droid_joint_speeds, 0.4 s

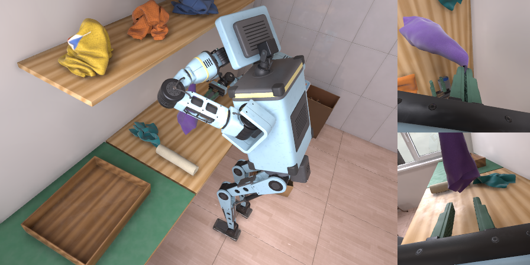R joints 33 35 -15 118 -75 61 118, 410 -106 159, 10 98 -17, 99 -10 1, 34. L joints 136 28 -73 131 83 -98 170, 411 60 385, 58 -13 -80, 74 -32 59, 2. Torso joints 398. Base. Camera -139 1115 1149, 31 -65 -69, -85 -51 10

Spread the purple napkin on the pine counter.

[0.00, -0.04, 0.00, -0.02, 0.05, 0.00, -0.04, 0.69, 0.01, -0.01, -0.01, 0.00, 0.00, 0.00, -0.30, 0.99, 0.000, 0.000, 0.000, 0.000]
